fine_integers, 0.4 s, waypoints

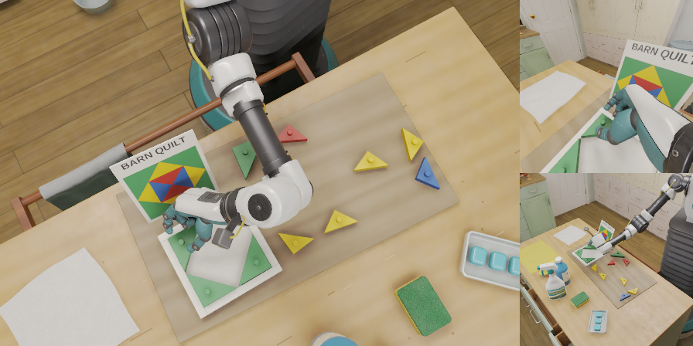R 404 -592 947, 9 -61 -78, -99 -16 1, 22, tips 15 21 125, 15 73 125, 6 43 74, -10 40 66, -22 39 59. Base. Camera 585 -558 1850, -19 17 -97, 68 74 0
40356,-59197,94696,19922,-16949,6850,2240,1525,2086,12452,1513,7316,12536,632,4336,7398,-1017,4023,6559,-2183,3922,5905,0,0,0

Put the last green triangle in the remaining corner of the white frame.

43092,-50509,98351,24237,-13004,7511,2225,1523,2097,12453,1503,7294,12531,625,4370,7389,-1022,4006,6563,-2083,3933,6000,-3,-5,1
